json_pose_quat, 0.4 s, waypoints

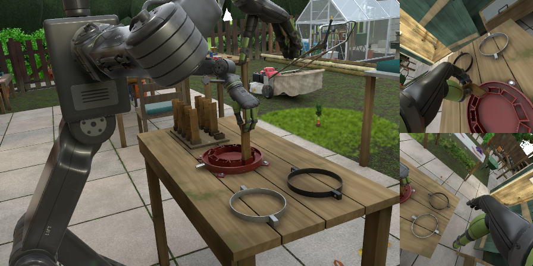R 378 -332 1186, 0 0 -100, 100 0 0, 96, tips 15 -12 123, 21 106 124, 4 106 125, -13 107 122, -28 104 102. L 496 -10 907, 0 -3 -100, -25 97 -3, 8, tips 16 -36 125, 24 -59 125, 7 -58 125, -10 -43 56, -22 -41 51. Base. Camera -54 -1004 1286, 34 88 -32, 92 -38 -8
{"right": {"position": [0.378, -0.332, 1.186], "rotation": [0.001, -0.707, -0.707, 0.000], "gripper": 0.096, "thumb": [0.015, -0.012, 0.123], "index": [0.021, 0.106, 0.124], "middle": [0.004, 0.106, 0.125], "ring": [-0.013, 0.107, 0.122], "little": [-0.028, 0.104, 0.102]}, "left": {"position": [0.496, -0.010, 0.907], "rotation": [0.004, 0.126, -0.992, 0.017], "gripper": 0.008, "thumb": [0.016, -0.036, 0.125], "index": [0.024, -0.059, 0.125], "middle": [0.007, -0.058, 0.125], "ring": [-0.010, -0.043, 0.056], "little": [-0.022, -0.041, 0.051]}, "base": [0.000, 0.000, 0.000]}

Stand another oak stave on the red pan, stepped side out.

{"right": {"rotation": [0.001, -0.707, -0.707, 0.001]}, "left": {"position": [0.496, -0.011, 0.907], "gripper": 0.018, "thumb": [0.016, -0.031, 0.125], "index": [0.024, -0.063, 0.125], "middle": [0.007, -0.063, 0.125], "ring": [-0.010, -0.041, 0.064], "little": [-0.021, -0.040, 0.057]}}
